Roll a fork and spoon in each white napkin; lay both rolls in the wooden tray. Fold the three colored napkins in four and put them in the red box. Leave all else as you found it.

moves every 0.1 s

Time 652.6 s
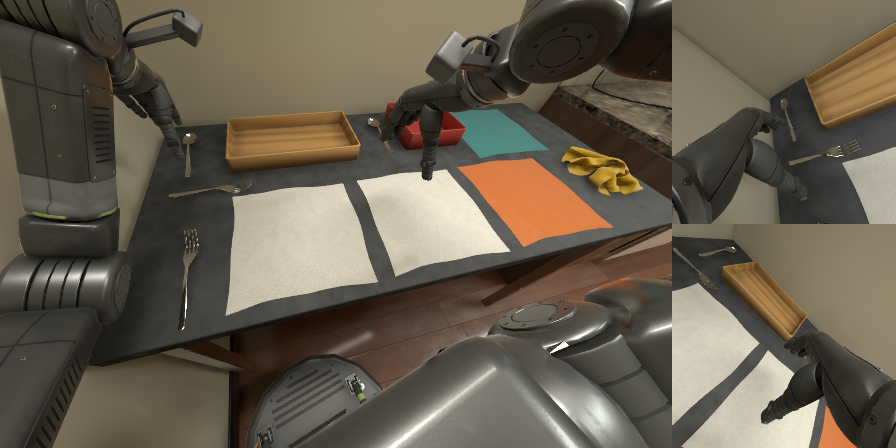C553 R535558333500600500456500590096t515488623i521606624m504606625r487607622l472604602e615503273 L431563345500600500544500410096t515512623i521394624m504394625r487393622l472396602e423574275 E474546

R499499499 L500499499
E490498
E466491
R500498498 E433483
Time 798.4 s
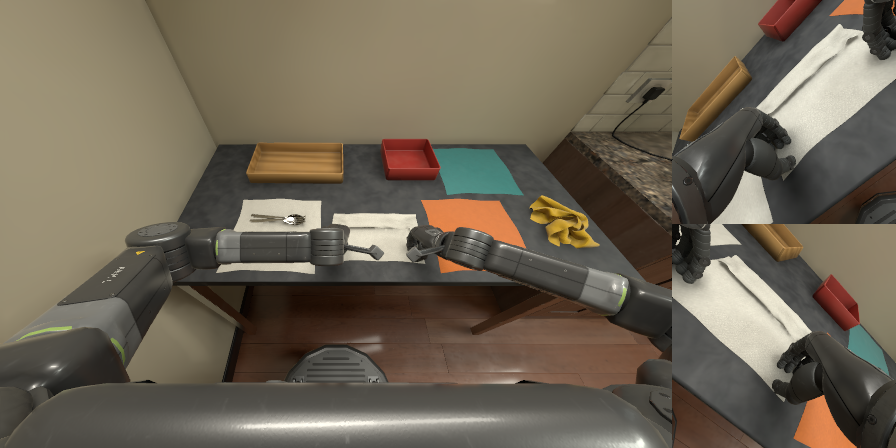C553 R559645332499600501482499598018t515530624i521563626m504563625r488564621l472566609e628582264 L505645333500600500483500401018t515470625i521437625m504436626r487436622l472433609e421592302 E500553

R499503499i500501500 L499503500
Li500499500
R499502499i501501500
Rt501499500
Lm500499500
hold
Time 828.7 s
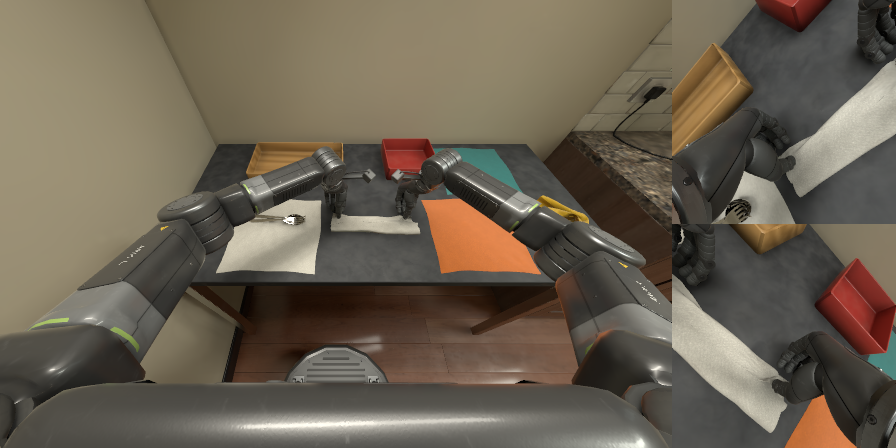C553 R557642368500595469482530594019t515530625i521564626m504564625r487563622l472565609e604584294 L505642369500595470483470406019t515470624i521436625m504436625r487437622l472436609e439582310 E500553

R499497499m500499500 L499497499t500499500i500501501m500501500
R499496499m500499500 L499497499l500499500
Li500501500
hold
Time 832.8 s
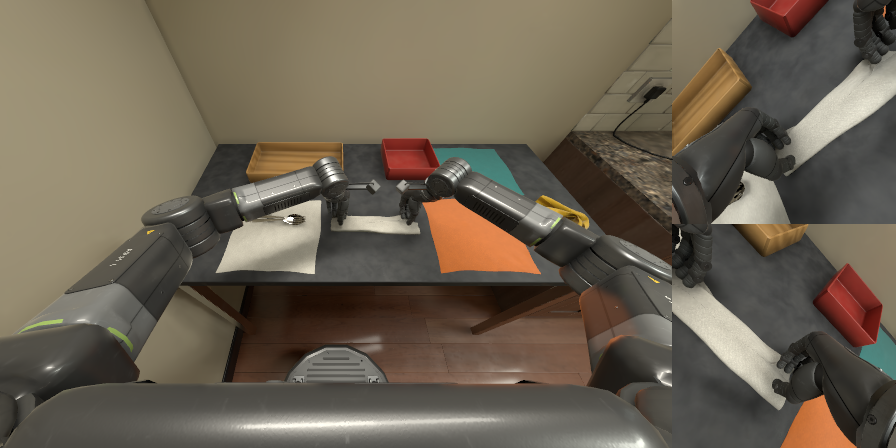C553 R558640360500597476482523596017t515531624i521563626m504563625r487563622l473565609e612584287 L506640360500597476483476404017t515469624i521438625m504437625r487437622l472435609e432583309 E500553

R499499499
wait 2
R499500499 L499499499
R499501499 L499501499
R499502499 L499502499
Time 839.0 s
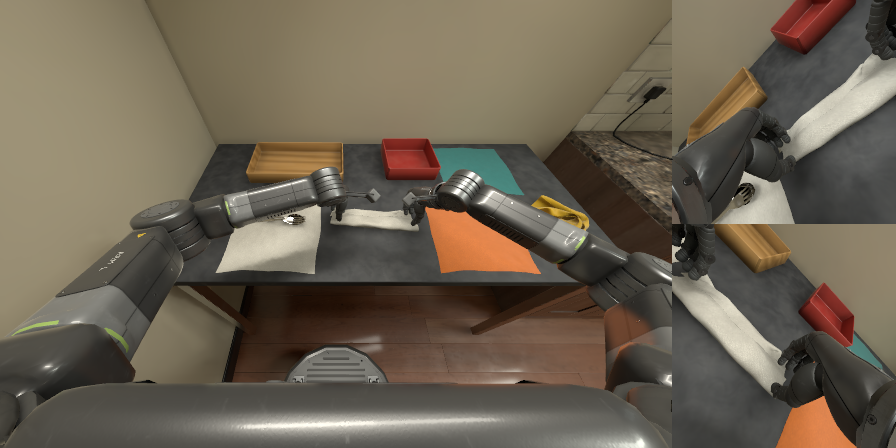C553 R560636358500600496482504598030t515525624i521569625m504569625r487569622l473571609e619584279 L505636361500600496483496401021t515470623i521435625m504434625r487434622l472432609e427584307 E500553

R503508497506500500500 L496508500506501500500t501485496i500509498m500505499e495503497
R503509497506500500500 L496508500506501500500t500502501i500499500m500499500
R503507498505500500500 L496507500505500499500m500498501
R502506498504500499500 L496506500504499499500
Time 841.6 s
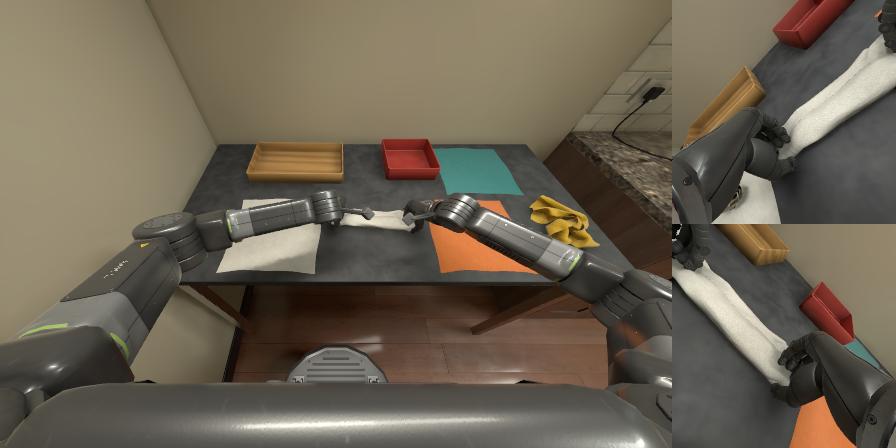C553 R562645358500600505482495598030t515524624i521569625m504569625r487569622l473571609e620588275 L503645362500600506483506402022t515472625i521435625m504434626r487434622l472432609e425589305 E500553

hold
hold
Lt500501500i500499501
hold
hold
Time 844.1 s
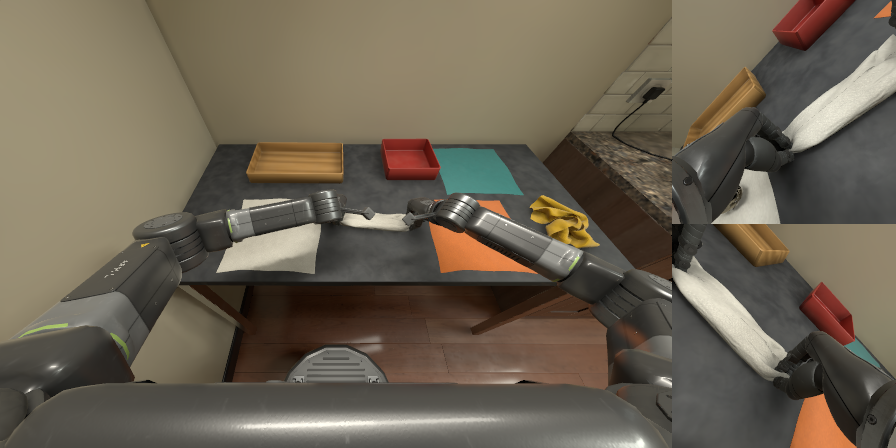C553 R561645358500600506482494598000t515535625i522550626m505550625r487547622l473549609e620588275 L504645362500600506483506402000t514462625i522449626m504449626r487453622l472451609e426589305 E500553

Rm500491495
R500502499 L498503500
hold
hold
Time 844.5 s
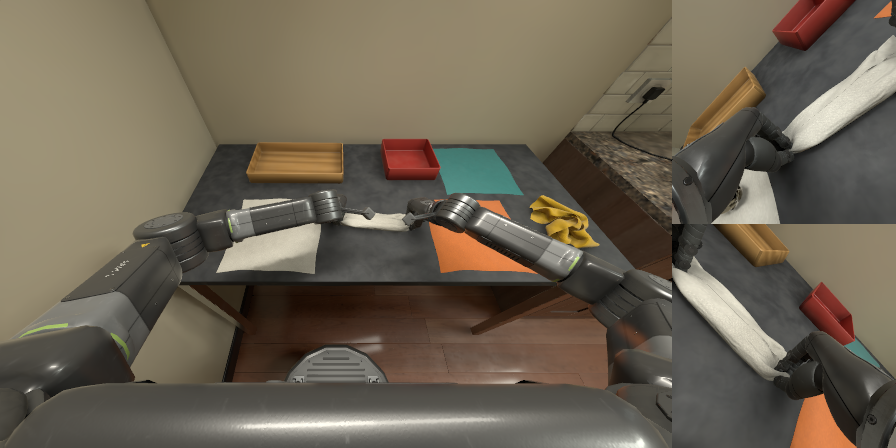C553 R561645359500600506482494598000t515536625i522550626m504550625r487547622l473549609e620588275 L504645363500600506483506402000t514462625i522449626m504449626r487453622l472451609e426589305 E500553

hold
hold
R500503499
L497502499
hold
R500502499
L498503500
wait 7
R500500500499500500500 L497501500499500500500
R500498501498500500500 L498499500498500500500
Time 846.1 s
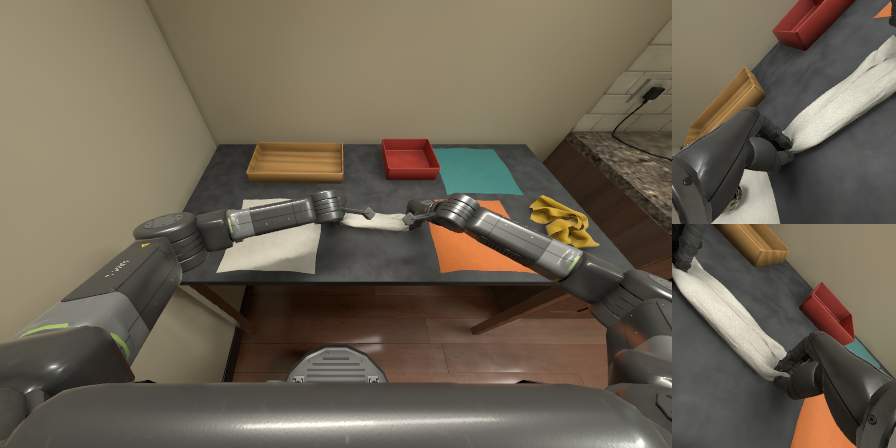C553 R561645358499600505482495598000t515536625i522550626m504550625r487547622l473549609e620588275 L504645362500600505483505402000t514462625i522449626m504449626r487453622l472451609e426589305 E500553

R500496502498500499500 L498497501497500500500
R500495502498500499500 L498495501
R499493502497500500500 L498493501498500500500
R499492502497500500500 L499492500498500500500
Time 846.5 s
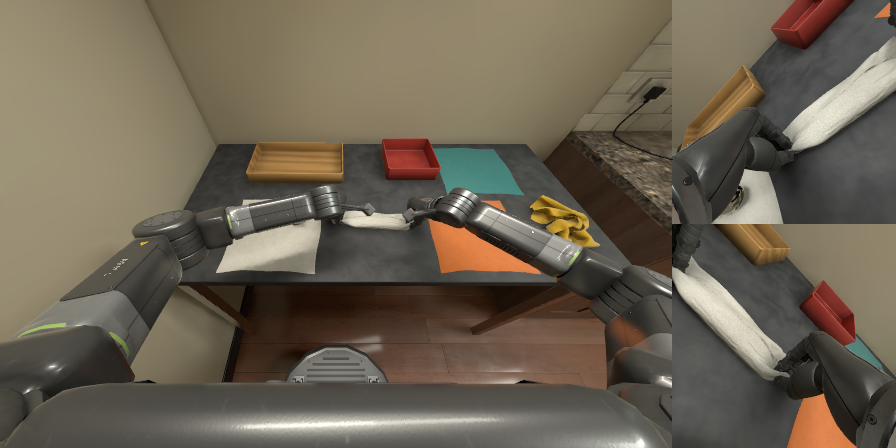C553 R562644359500600502482498598000t515536625i522550626m504550625r487547622l473549609e619587276 L503643362500600502483502402000t514462625i522449626m504449626r487453622l472451609e426588305 E500553

R499491502497500500500 L499491501497500500500
R499491502 L499491501497500500500
R499490503497500500500 L499491501497500500500
R499490503497500500500 L500491500497500500500
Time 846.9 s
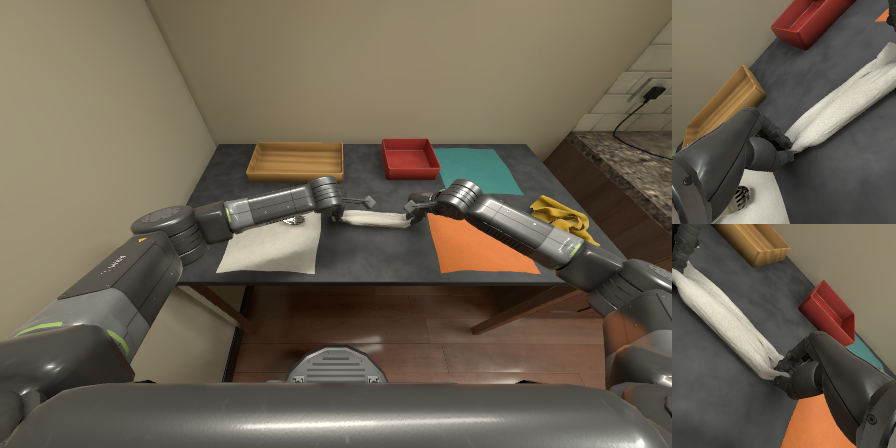C553 R561641360500600499482501598000t515536625i522550626m504550625r487547622l473549609e618586278 L503641363500600499483499401000t514462625i522449626m504449626r487453622l472451609e426586306 E500553

R499490503496500500500 L500490500496500500500
R499489503496500500500 L500489501496500500500
R499489504496500500500 L499489501496500500500
R499489504496500499500 L499490501496500500500
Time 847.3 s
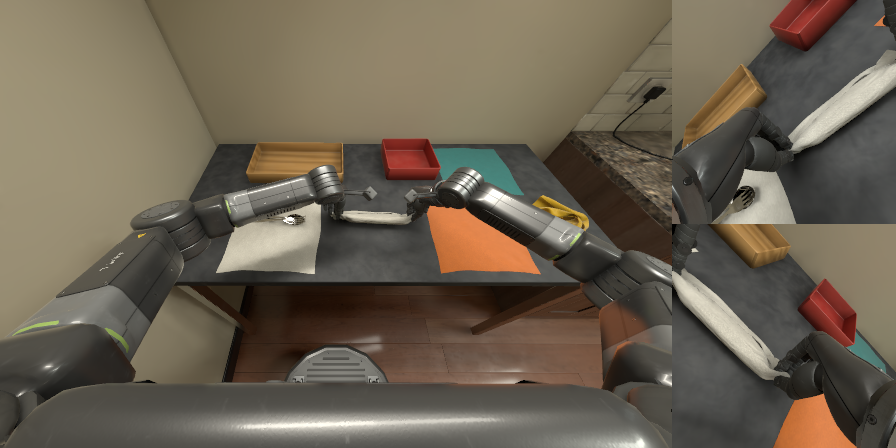C553 R561637361500600493482507598000t515536624i522550626m504550625r487547622l473549609e617584281 L504637363500600493483493402000t514462625i522449626m504449626r487453622l472451609e427584308 E500553

R499489504495500499500 L499490501495500500500
R499489503495500500500 L499489501495500500500
R499489503495500500500 L499489501495500500500
R499490503495500500500 L499490501495500500500
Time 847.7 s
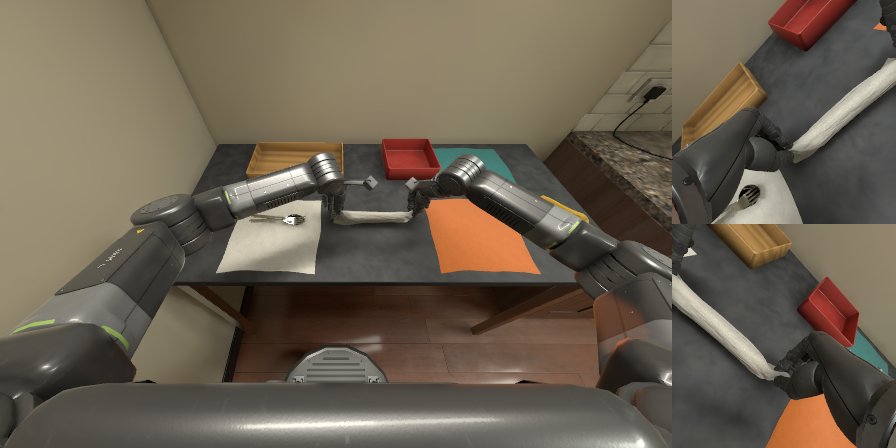C553 R561633363500599486483514597000t515537624i522550626m504550625r487547622l473549609e615582284 L504633364500599486483486402000t514462625i522449626m504449626r487453622l472451609e429582309 E500553

R499490503496500500500 L499491501495500500500
R499491502496500500500 L499491501496500500500
R499491502496499500500 L499492500497500500500
R499492501496500500500 L499492500497500500500
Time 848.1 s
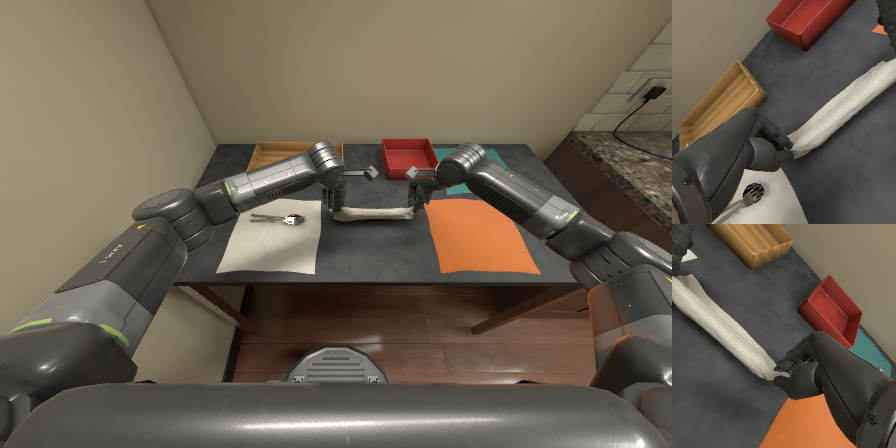C553 R561631364500598481482519597000t515537624i522550626m504550625r487547622l473549609e613581287 L504630364500598481483481403000t514462625i522449626m504449626r487453622l472451609e430580310 E500553

R499492501497500500500 L499493500496500500500
R499492502497500500500 L499493500496500499500
R499493502497500500500 L499493500497500500500
R499494501497500500500 L499493500498500500500
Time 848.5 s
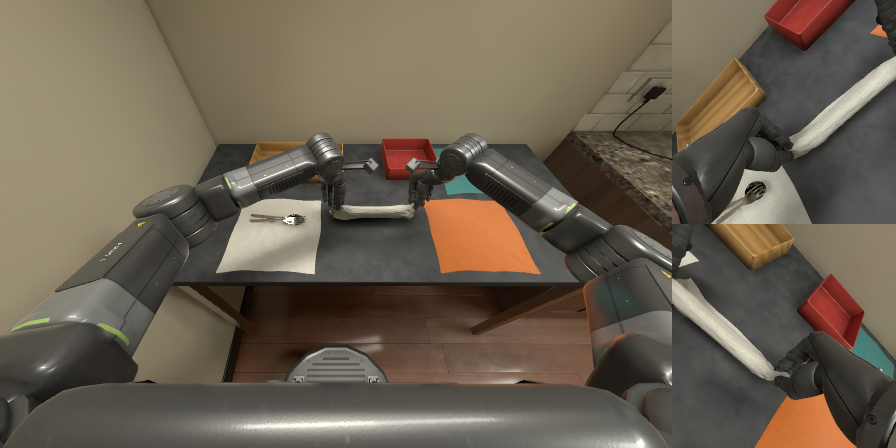C553 R561628365500597476482524595000t515537624i522550626m504550625r487547622l473549609e612580289 L504628364500597475483476404000t514462625i522449626m504449626r487453622l472451609e431578311 E500553

L499495500
R499497499
hold
hold
R498495500 L497495500e498495501
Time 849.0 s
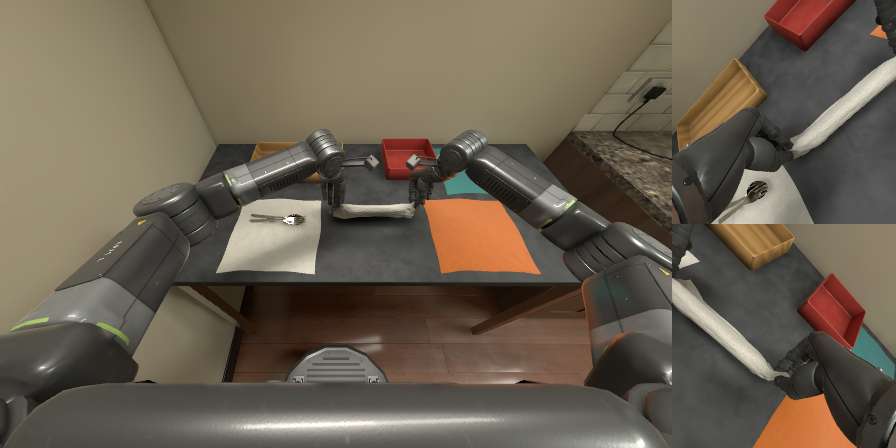C553 R561627365500597474482525595000t515537624i522550626m504550625r487547622l473549609e611579290 L504627365500597475483475405000t514462625i522449626m504449626r487453622l472451609e432578311 E500553

R495491501501500499500 L495491500
R493488501 L492488501501500500500
R492487501502500500500 L491487501502500500500
R491486502 L491486502
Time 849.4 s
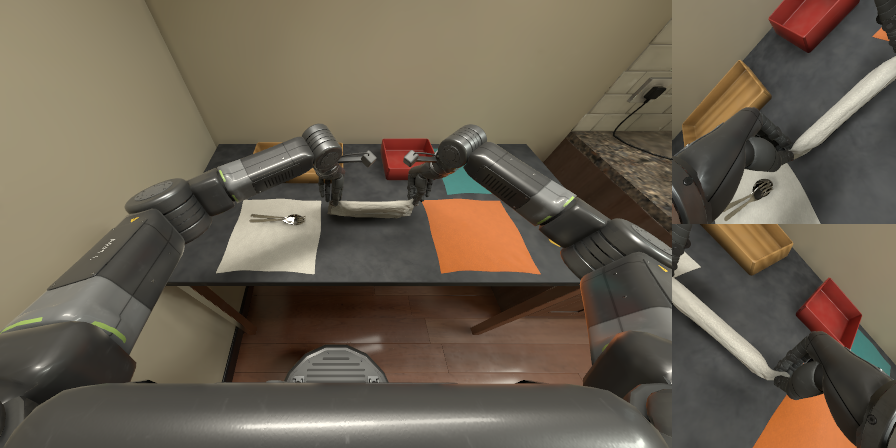C553 R560624366500597475482525595000t515537624i522550626m504550625r487547622l473549609e611578291 L502624365500597475483476405000t514462625i522449626m504449626r487453622l472451609e429575311 E500553

R490486502502500500500 L490486502502500500500
R488486502502500500500 L489486502502500500500
R487486502502500500500 L487486502502500500500
R486486502503500500500 L486486502502500500500
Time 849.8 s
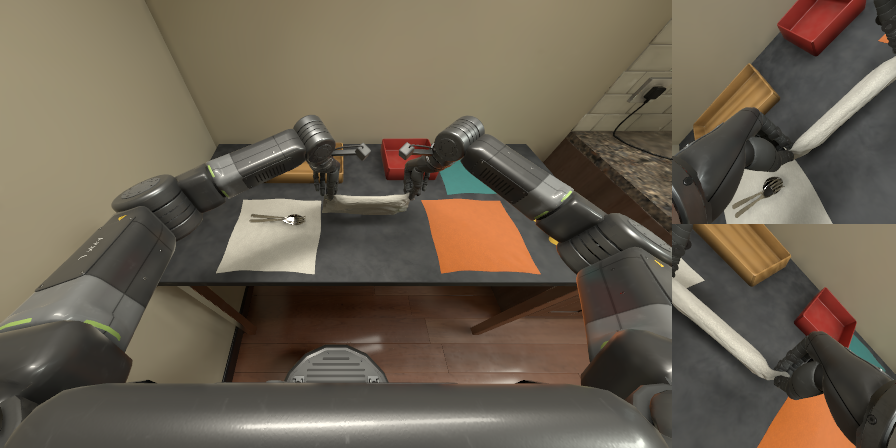C553 R555619367500598478482522596000t515537624i522550626m504550625r487547622l473549609e609577293 L498619367500598478483479404000t514462625i522449626m504449626r487453622l472451609e426573311 E500553

R485487502503500500500 L485487502502500500500
R484488502503500500500 L484488502503500500500
R484489502e493495508 L484489502503500500500
R484490501502500500500 L484490502
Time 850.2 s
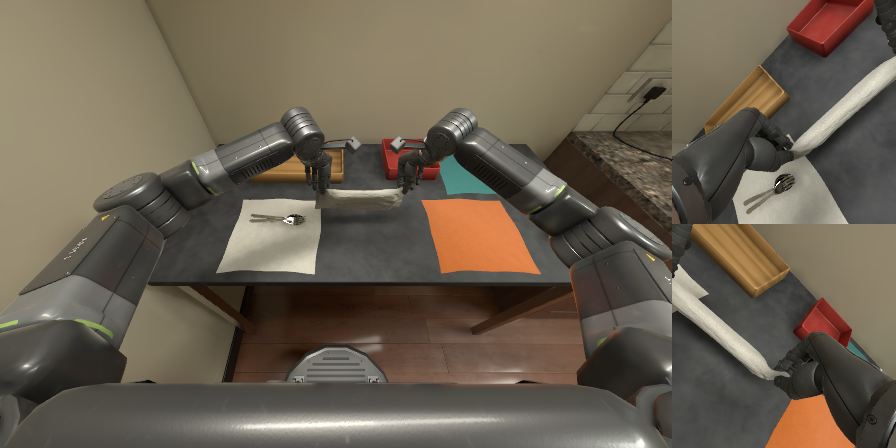C553 R550614368500598482482518597000t515537624i522550626m504550625r487547622l473549609e606576296 L492614368500598482483482403000t514462625i522449626m504449626r487453622l472451609e421572310 E500553

R485491501503500500500 L485492501502500499500
R485492501 L486493501502500499500
R486493501502500500500 L486494501502500500500
R487494501502500500500 L487494501502500500500
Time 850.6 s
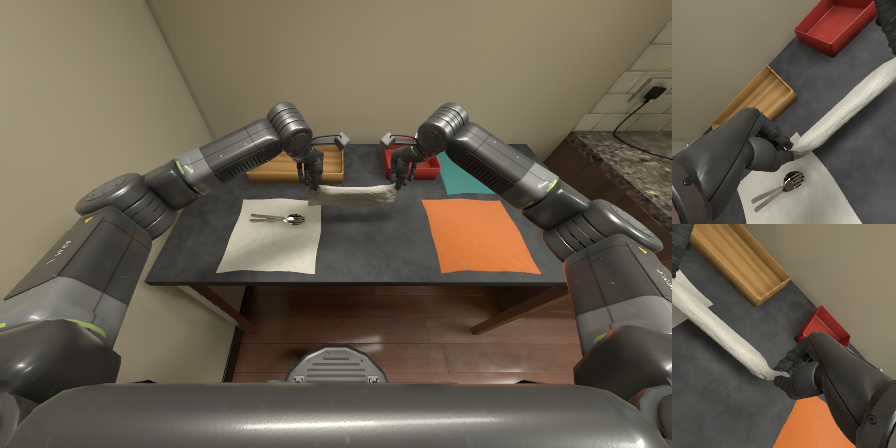C553 R544611369500599484482515597000t515537624i522550626m504550625r487547622l473549609e604575298 L487612369500599484483485403000t514462625i522449626m504449626r487453622l472451609e417571309 E500553

R489495501 L488495500e490495497
R493497500 L492497499501500500500
R497498499 L497498499
hold
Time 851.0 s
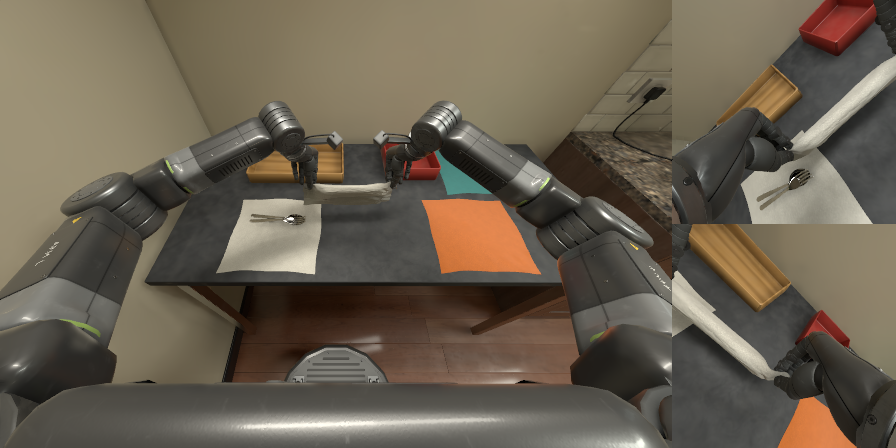C553 R541611370500599486482514597000t515537624i522550626m504550625r487547622l473549609e602575299 L484611369500599486483486402000t514462625i522449626m504449626r487453622l472451609e414570308 E500553

hold
hold
hold
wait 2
B507504500
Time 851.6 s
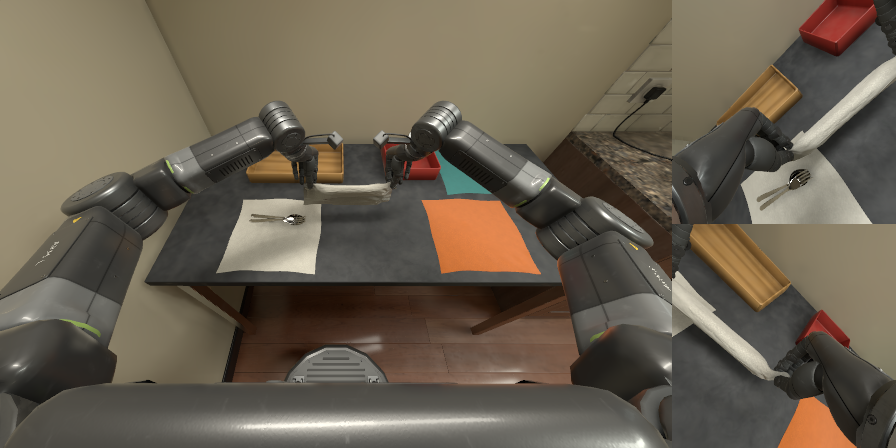C553 R541611370500599486482514597000t515537624i522550626m504550625r487547622l473549609e602575299 L484611369500599486483486402000t514462625i522449626m504449626r487453622l472451609e414570308 E500553

B518511500
B530519501
R495501505500500499500 B540525501
B546528501
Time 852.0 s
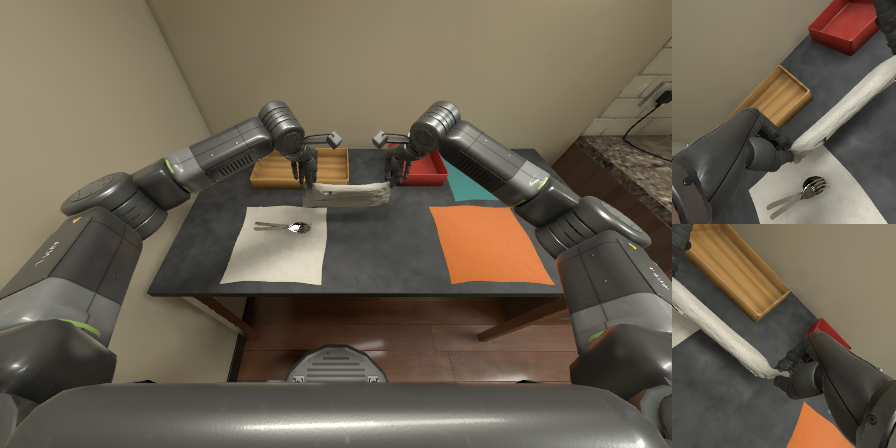C553 R540610371500599486482513597000t515537624i522550626m504550625r487547622l473549609e601575301 L483610370500599486483486402000t514462625i522449626m504449626r487453622l472451609e413570309 E500553

B550531501
B549530502
B545528501
B537523501
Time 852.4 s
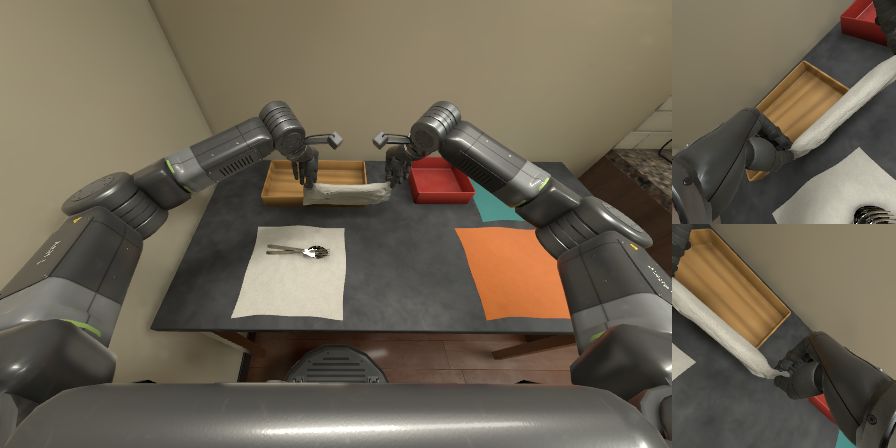C553 R541611369500599486483514597000t515537624i522550626m504550625r487547622l473549609e603575298 L484611369500599486483486402000t514462625i522449626m504449626r487453622l472451609e415570306 E500553

R502497495 B527517501
B515509501
hold
hold
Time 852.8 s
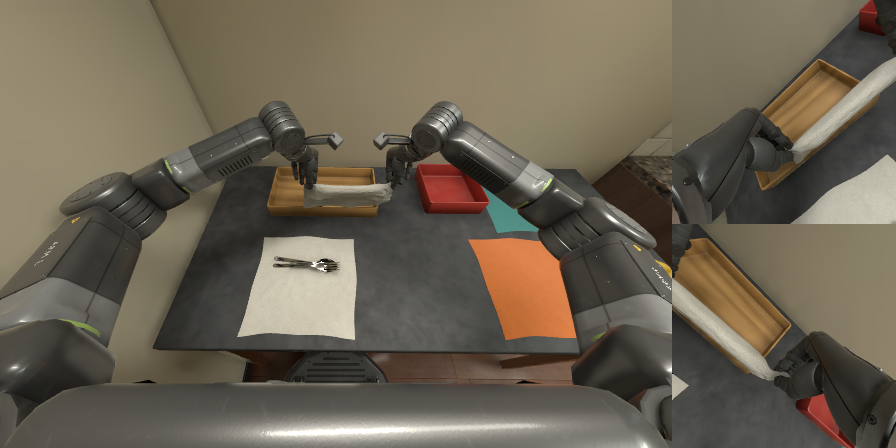C553 R542611368500599486483514597000t515537624i522550626m504550625r487547622l473549609e604575297 L484611368500599486483486402000t514462625i522449626m504449626r487453622l472451609e415570306 E500553

hold
hold
hold
hold
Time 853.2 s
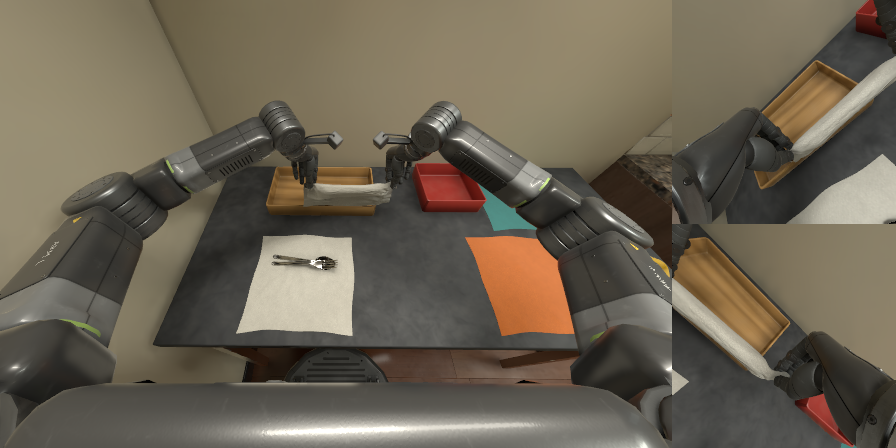C553 R541611370500599486482514598000t515537624i522550626m504550625r487547622l473549609e602575300 L484611370500599486483486402000t514462625i522449626m504449626r487453622l472451609e414570308 E500553

hold
hold
hold
hold
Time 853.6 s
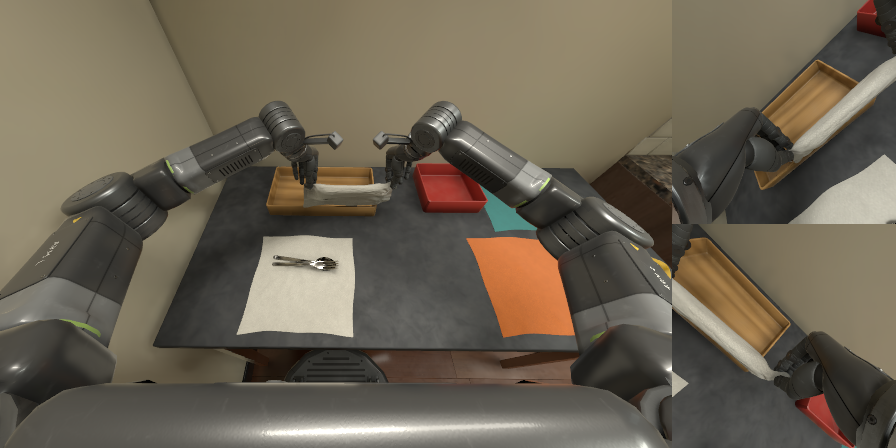C553 R541611370500599486482514598000t515537624i522550626m504550625r487547622l473549609e602575299 L484611369500599486483486402000t514462625i522449626m504449626r487453622l472451609e414570308 E500553

hold
hold
hold
hold
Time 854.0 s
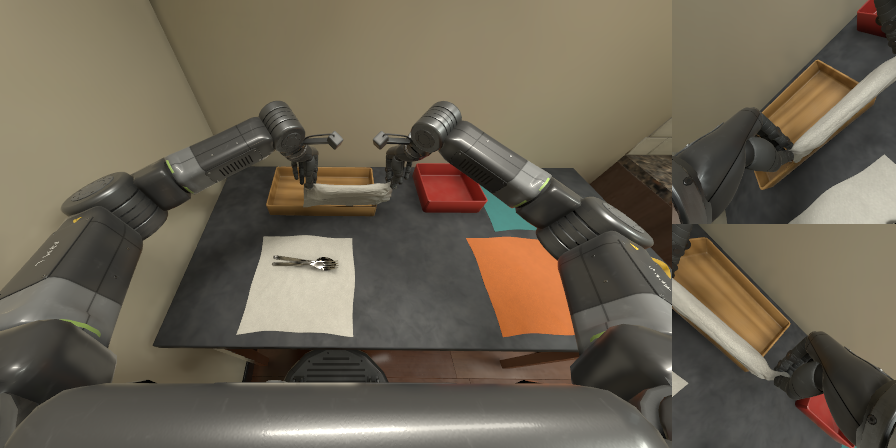C553 R541611370500599486482514598000t515537624i522550626m504550625r487547622l473549609e602575299 L484611369500599486483486402000t514462625i522449626m504449626r487453622l472451609e414570308 E500553

hold
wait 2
R495499500501500500500 L494499501501500500500
R490499502 L489499502
R485499503502500500500 L486499503502500500500
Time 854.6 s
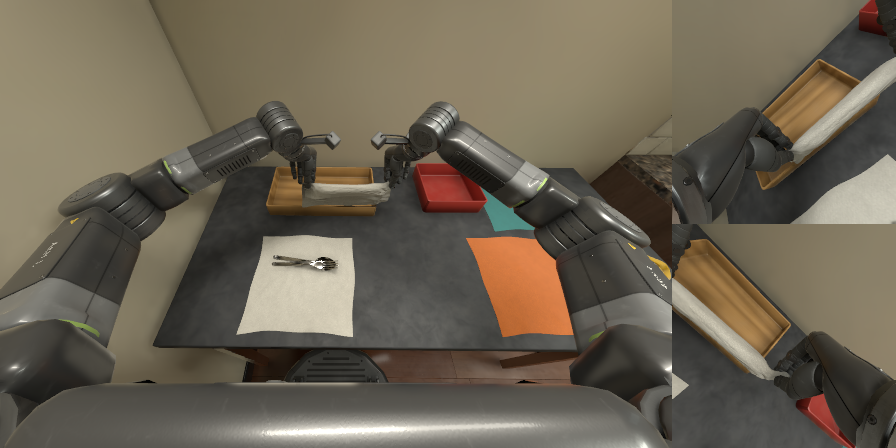C553 R540611370500599487483513598000t515537624i522550626m504550625r487547622l473549609e601575300 L482611370500599487483487402000t514462625i522449626m504449626r487453622l472451609e412570307 E500553

R485498504502500500500 L486499504502500500500
R486499504502500500500 L486499505502500500500
R486499505503500500500 L485499505502500500500
R485500506503500500500 L485500506503501500500
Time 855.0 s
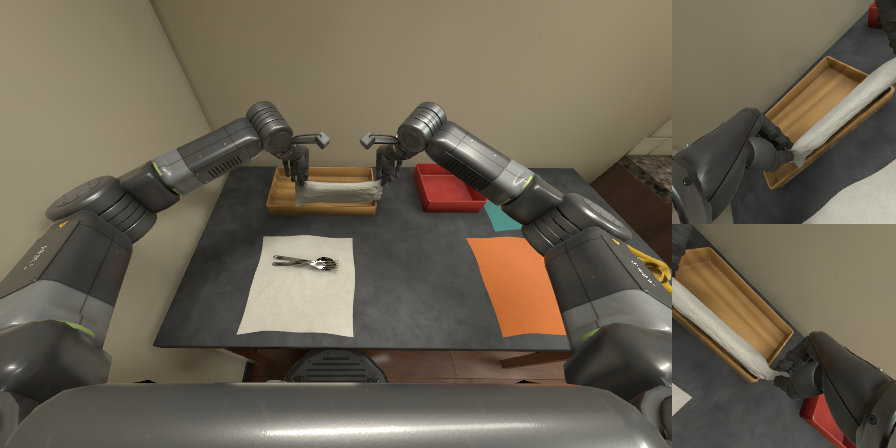C553 R534611372500599490483510598000t515537624i522550626m504550625r487547622l473549609e597576302 L477611372500599489483490402000t514462625i522449626m504449626r487453622l472451609e409570305 E500553

R484500506503500500500 L485500507503501500500
R485500507503500500500 L485500508503500500500
R485500508503500500500 L485500509503500500500
R486500510503500500500 L485501510504500500500
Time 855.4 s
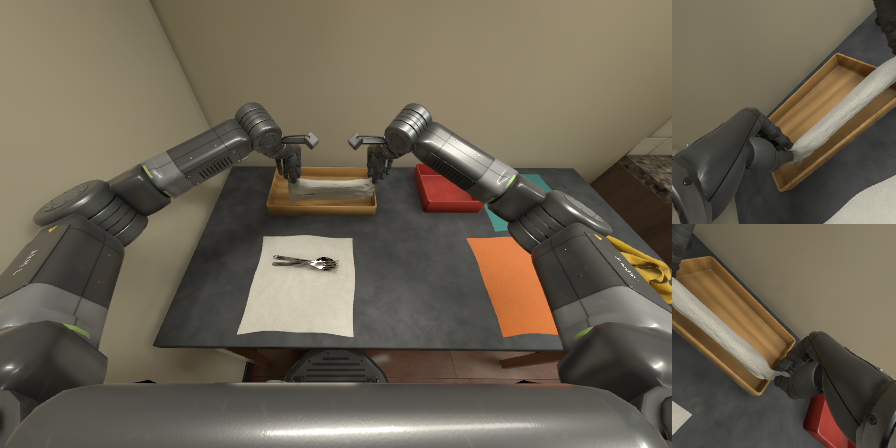C553 R529611375500600493483507598000t515537624i522550626m504550625r487547622l473549609e593576305 L471611375500600493483493402000t514462625i522449626m504449626r487453622l472451609e406571304 E500553

R486501510504500500500 L486501511504500500500
R487503511504500500500 L487503511504500500500
R488505512505500500500 L488504512504500500500
R489508513505500500500 L488507513505500500500
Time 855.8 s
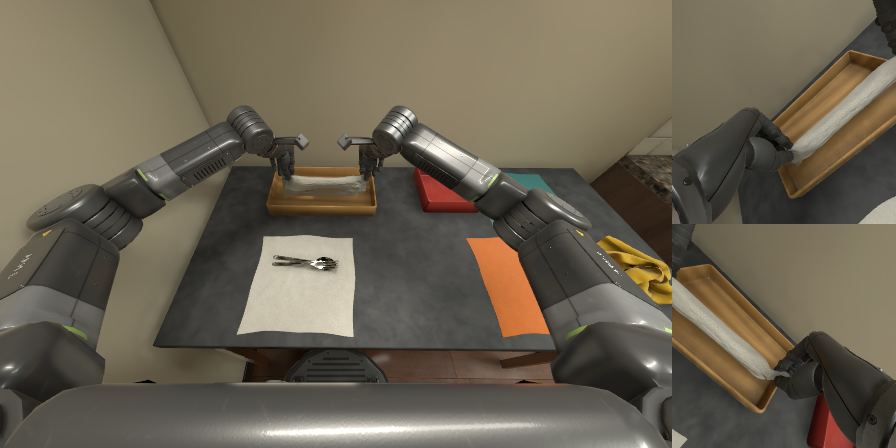C553 R523613381500600499483501598000t515537624i522550626m504550625r487547622l473549609e587577307 L465613381500600498482498402000t514462625i522449626m504449626r487453622l472451609e405571302 E500553

R490510514505500500500 L489510514505500500500
R492511514505500500500 L491512513505500500500
R494512513505500500500i496479490 L494512513505500500500
R497511511504500500500 L497511512504500500500
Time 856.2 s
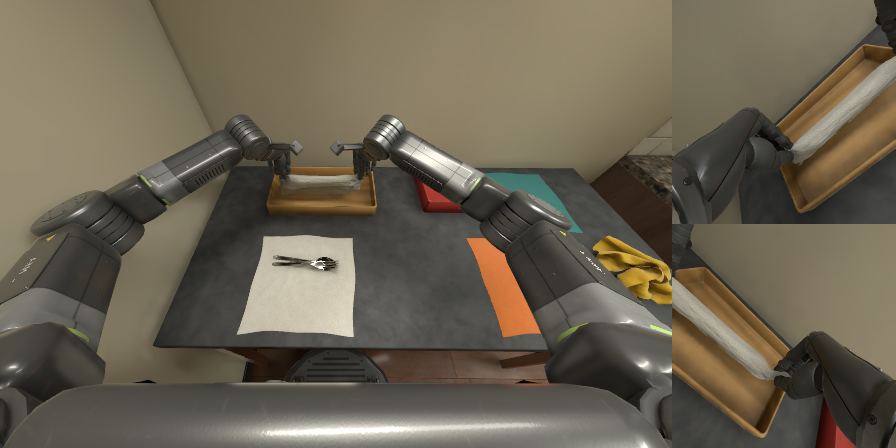C553 R519618387500600505483495598000t515537624i522550626m504551625r487547622l473549609e583579308 L462618387500600505482505402000t514462625i522449626m504449626r487453622l472451609e405574301 E500553

R499511510504500501500i496478489m501490495 L499511511504500500500
R501510510504500500500 L500510510504500500500
R501510508504500500500t505537482 L501510508504500500500
R500509507503500500500 L501509507503500500500e505502502
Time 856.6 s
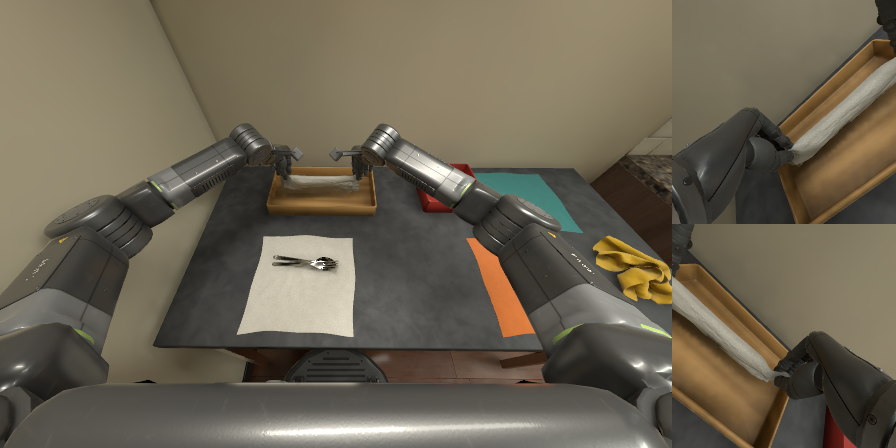C553 R519622391500600510482490598000t514537624i522550626m503550625r487547622l473549609e580582307 L461622392500600510482510402000t514462625i522449626m504449626r487453622l472451609e406577301 E500553

R500510507503500500500 L501509506503500500500
R501509507503500500500 L500508506503500500500
R501508505503500500500 L500508505503500500500
R501505503 L500505503
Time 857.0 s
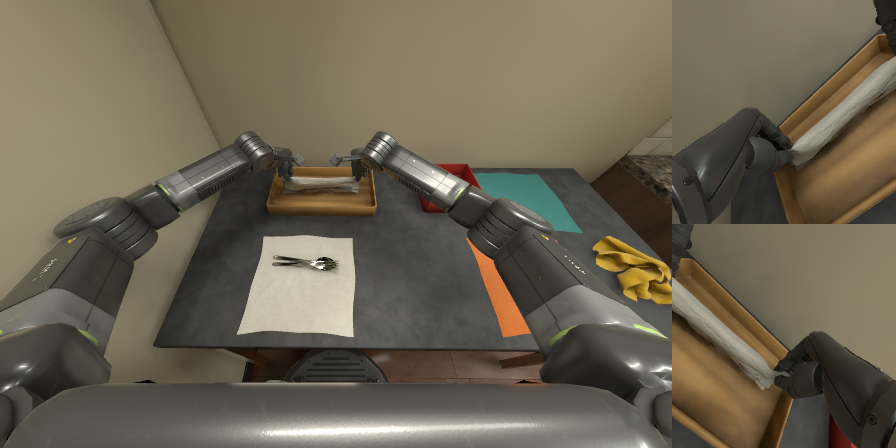C553 R519626394500599513483487598000t514537625i522550626m503551625r487547622l473549609e579584307 L461627394500599513482513402000t514462625i522449626m504449626r487453622l472451609e408578302 E500553

L501501501
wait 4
R501498499 L501498499
hold
hold
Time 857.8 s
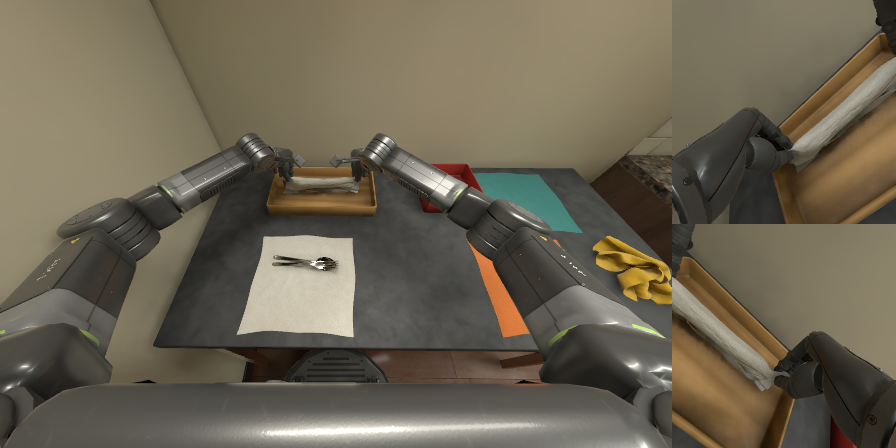C553 R519627395500599514482486598000t514537625i522550626m503551625r487547622l473549609e579584307 L462627395500599514482514403000t514462625i522449626m504449626r487453622l472451609e408578302 E500553

hold
R501500500 L501500500
R501502502501500500500e499498501 L501502502501500500500
R501503504502500500500 L501503504502500500500
R501503504 L500503504
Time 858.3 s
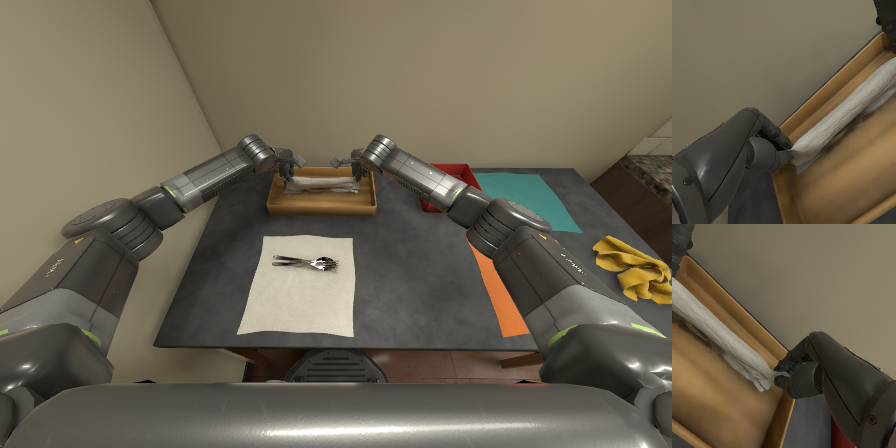C553 R519628396500599515482485597000t514537625i522550626m503551625r487547622l473549609e578583307 L462628397500599515482515403000t514462625i522449626m504449626r487453622l472451609e409579302 E500553

R501503504502500500500 L500503505502500500500
R500504505502500500500 L500504505502500500500
R500504506502500500500 L500504506503500500500
R501504507502500500500 L501503506
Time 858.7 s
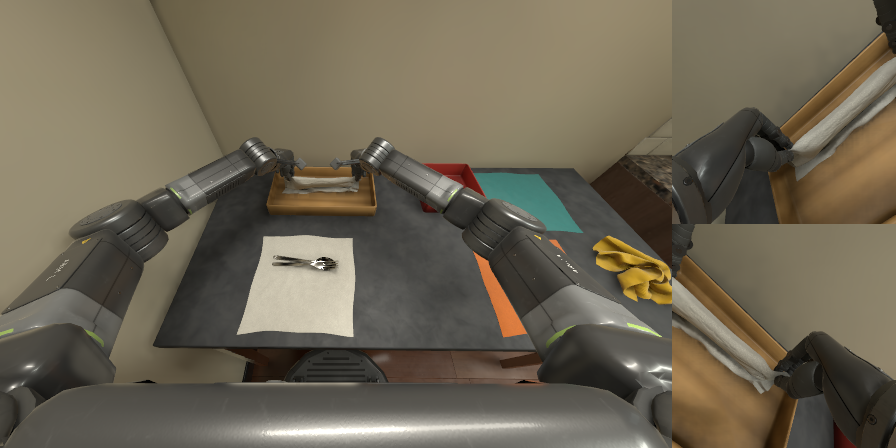C553 R519630399500598517483483597000t514537625i522550626m503551625r487547622l473549609e577584307 L461630399500598518482518403000t514462625i522449626m504449626r487453622l472451609e411580302 E500553

R501504507503500500500 L501503507502500500500
R501504507503500500500 L501503508503500500500
R500503508503500501500 L500504508503500500500
R501503509 L500503508
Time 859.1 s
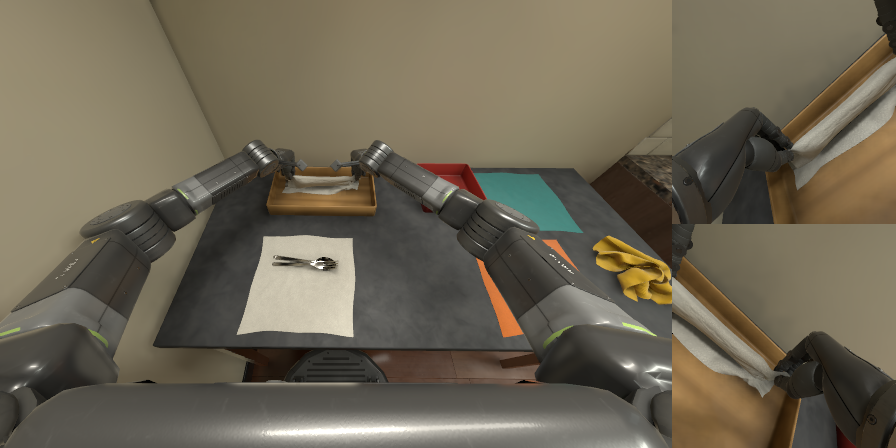C553 R519632403500598521483479596000t514537625i522550626m503551625r487547622l473549609e575585308 L462632403500598521482521404000t514462625i522449626m504449626r487453622l472451609e413581303 E500553

R501502508502500500500 L500502508502500500500
R501502508 L500502508
R500501507502500500500 L500502508502500500500
R500501507 L501501507
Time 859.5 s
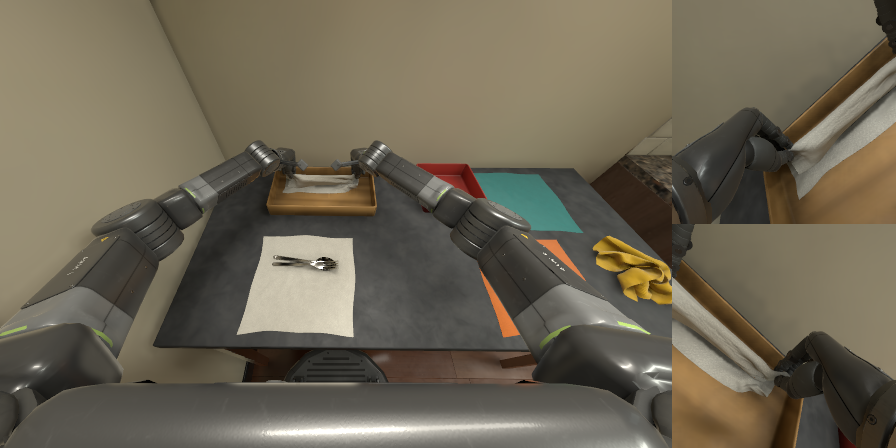C553 R519634406500597523483478596000t514537625i522550626m503551625r487547622l473549609e571585308 L462634406500597523482522404000t514462625i522449626m504449626r487453622l472451609e417582304 E500553

R501501506 L500500506
R501501506501500500500 L501500506501500500500
R501500505 L501500505
R501500505502501500500 L501500505501500500500
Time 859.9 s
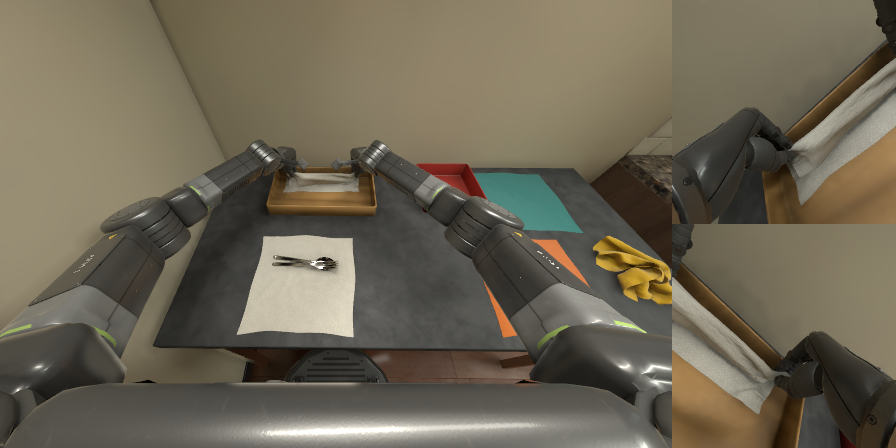C553 R519634409500597523483477596000t514537625i522550626m503551625r487547622l473549609e569584309 L462634409501597523482523404000t514462625i522449626m504449626r487453622l472451609e419582306 E500553

hold
R500499500 L500499500501500500500
hold
hold
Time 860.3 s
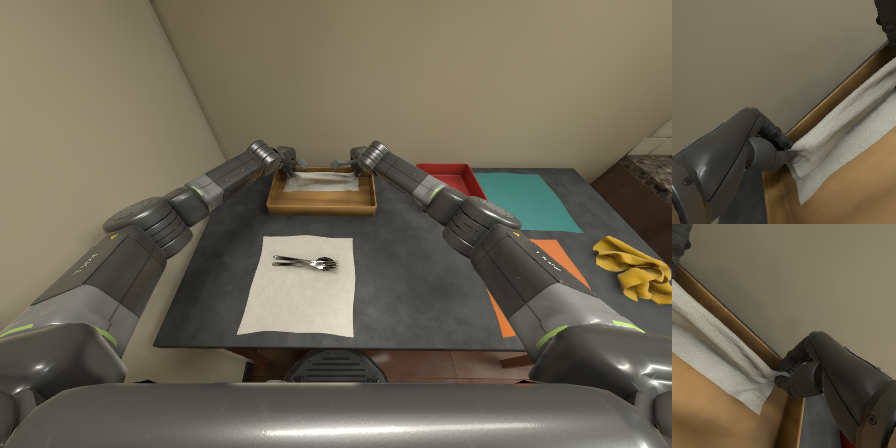C553 R519634410500597525483476596000t514537625i522551626m503551625r487547622l473549609e568584309 L462634410501597524482524405000t514462625i522449626m504449626r487453622l472451609e420582306 E500553

hold
R501501500 L501500500
R501503500 L501502500501500500500
R500504500501500500500 L501504500502500500500
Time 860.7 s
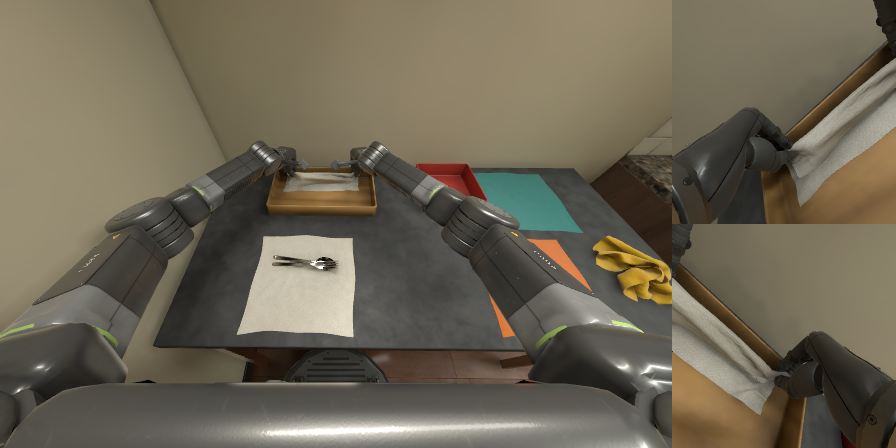C553 R519635410500597525483476596000t514537625i522550626m503551625r487547622l473549609e567584309 L462635410501597525482525405000t514462625i522449626m504449626r487453622l472451609e421582306 E500553

R500503500502500500500 L500504500
R500504499 L500504500502500500500
R501504498502500500500 L501504499502500500500
R501505498504500500500 L500505497503500500500
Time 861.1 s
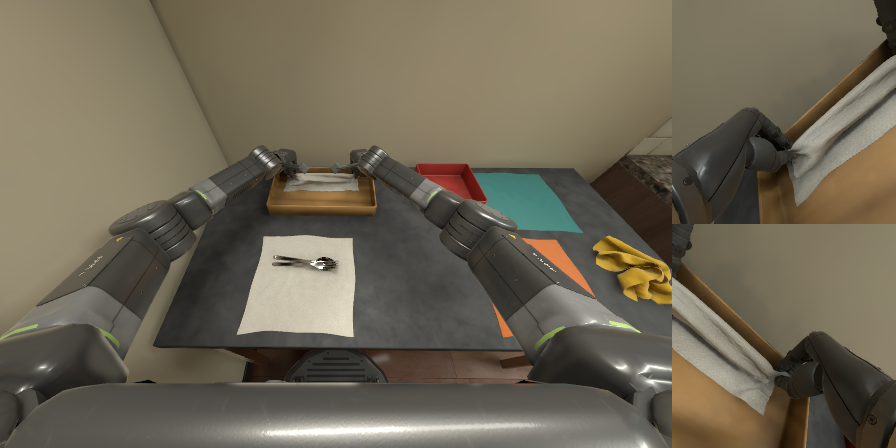C553 R519637410500596527483473595000t514537625i522550626m503551625r487547622l473549609e567586309 L462637411501596527482527405000t514462625i522449626m504449626r487453622l472451609e421584305 E500553

R501504497506500500500 L500504496505500500500
R501504494506500500500 L500503494507500500500
R501504492507500500500 L500503492507500500500
R501504491508500500500 L500503491508500500500e491511490
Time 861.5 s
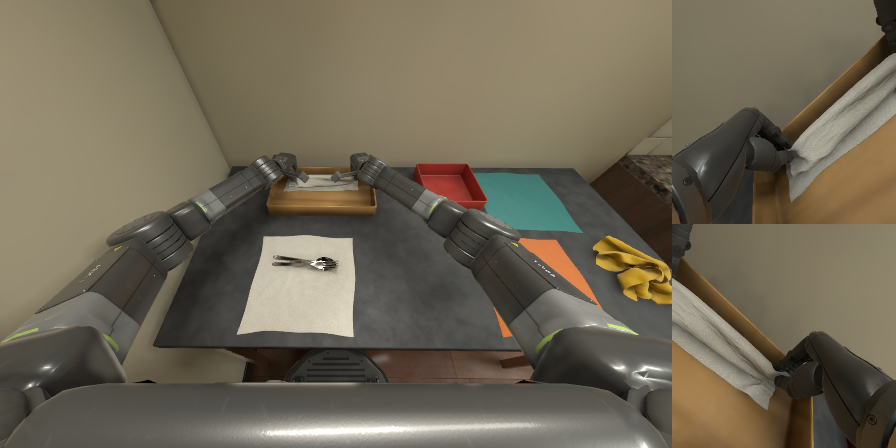C553 R519639409500594534483466593000t514537625i522550626m503551625r487547622l473549609e569590306 L462639409501594534482534408000t514462625i522449626m504449626r487453622l472451609e419588303 E500553

R500504490508500500500 L500503490508500500500
R500503491507500500500 L501503490507500500500
R500502491507500500500e507509493 L500503491507500500500
R501502492506500500500 L500502492506500500500
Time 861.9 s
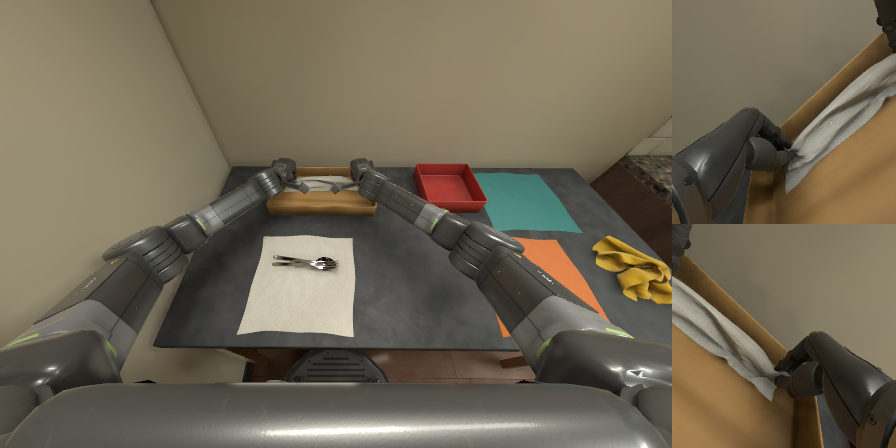C553 R519640406500589545483456588000t514538625i522550626m503551625r487547622l473549609e573595303 L462641406500590545482544412000t514462625i522449626m504449626r487453622l472451609e415593298 E500553

R500501492506500500500 L501502492506500500500
R500502493505500500500 L501500493505500500500
R501501493505500500500 L500501493505500500500
R501501494504499500500 L500500494505500500500
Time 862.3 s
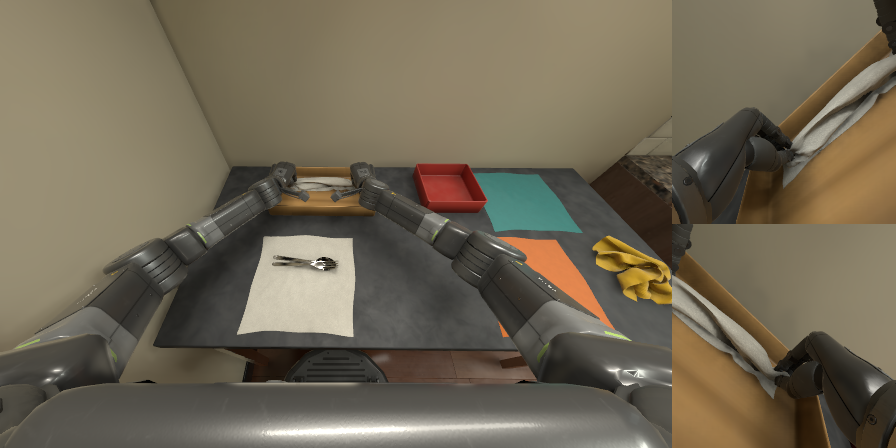C553 R519641404500586550483450585000t514538624i522550626m503551626r487547622l473549609e575598300 L462641404501586551483550415000t514461625i522449626m504449626r487453622l472451609e414597294 E500553

R500500494504500500500 L500501494504500500500
R500500496503500500500
L500500498501500500500
hold
